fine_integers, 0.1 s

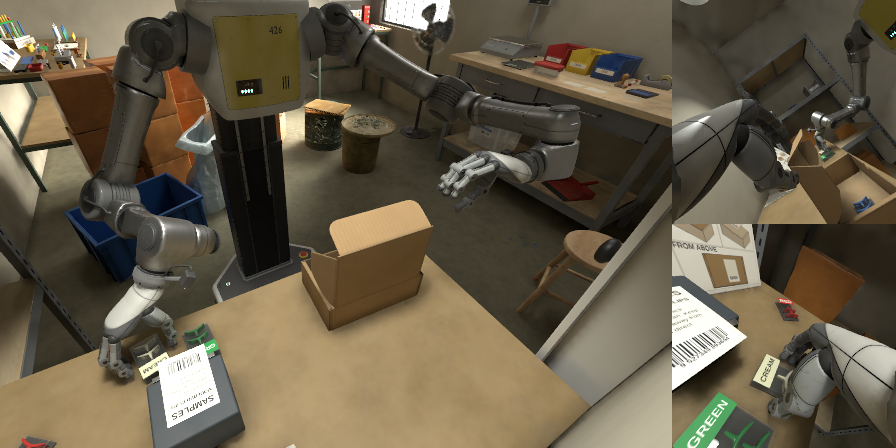R 556 -443 19, 20 4 -98, 18 -98 0, 66, tips 12 10 134, 25 92 136, 7 92 135, -12 92 131. L 675 171 254, -13 -73 -67, 12 66 -74, 55, tips 13 -15 134, 25 -87 135, 6 -86 135, -12 -88 131. Base. Camera 1011 -331 618, -65 43 -63, 53 85 3
55552,-44312,1881,-30902,-2755,-3167,6571,1192,1001,13409,2491,9185,13565,680,9199,13503,-1165,9239,13135,67517,17057,25387,-2544,-27959,12482,5528,1281,-1526,13380,2468,-8703,13530,645,-8646,13541,-1155,-8794,13094,0,0,0

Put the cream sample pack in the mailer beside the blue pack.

55597,-44286,1838,-30902,-2762,-3184,6439,1192,1101,13409,2486,9141,13554,680,8999,13503,-1165,9039,13135,67577,17047,25354,-2541,-27949,12482,5539,1261,-1508,13379,2467,-8708,13527,646,-8643,13545,-1155,-8806,13091,-2,3,5
